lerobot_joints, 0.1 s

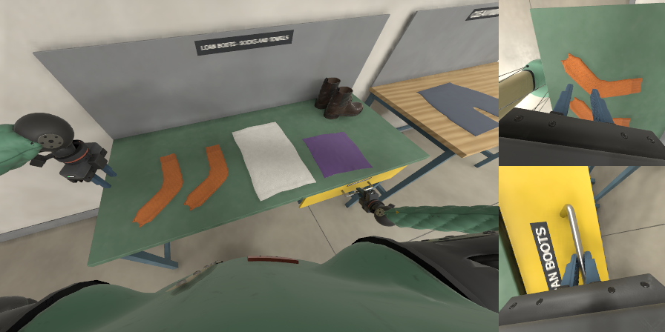R joints 7 83 -73 101 -59 -43 48, 473 -686 71, 86 -13 -50, -51 -10 -85, 12. L joints 35 85 -42 138 82 -88 -44, 479 412 443, 0 0 -100, 100 -9 0, 34. Torso joints 789. Base. Head -8 54. Camera 129 -11 917, 58 -8 -81, -14 -99 0
{"right_j1.pos": 6.9, "right_j2.pos": 83.3, "right_j3.pos": -73.1, "right_j4.pos": 101.4, "right_j5.pos": -59.2, "right_j6.pos": -43.3, "right_j7.pos": 48.1, "right_grip.pos": 11, "left_j1.pos": 34.6, "left_j2.pos": 85.2, "left_j3.pos": -42.1, "left_j4.pos": 138.0, "left_j5.pos": 81.8, "left_j6.pos": -87.8, "left_j7.pos": -43.7, "left_grip.pos": 31, "t1.pos": 789.0, "forward.pos": 0.0, "left.pos": 0.0, "turn_left.pos": 0.0, "pan.pos": -8.0, "tilt.pos": 53.9}

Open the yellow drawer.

{"right_j1.pos": 4.4, "right_j2.pos": 84.8, "right_j3.pos": -74.4, "right_j4.pos": 102.2, "right_j5.pos": -62.1, "right_j6.pos": -46.3, "right_j7.pos": 51.0, "right_grip.pos": 0, "left_j1.pos": 34.6, "left_j2.pos": 85.3, "left_j3.pos": -42.1, "left_j4.pos": 138.2, "left_j5.pos": 81.8, "left_j6.pos": -87.6, "left_j7.pos": -43.7, "left_grip.pos": 31, "t1.pos": 789.1, "forward.pos": 0.0, "left.pos": -0.1, "turn_left.pos": 0.0, "pan.pos": -8.1, "tilt.pos": 54.0}
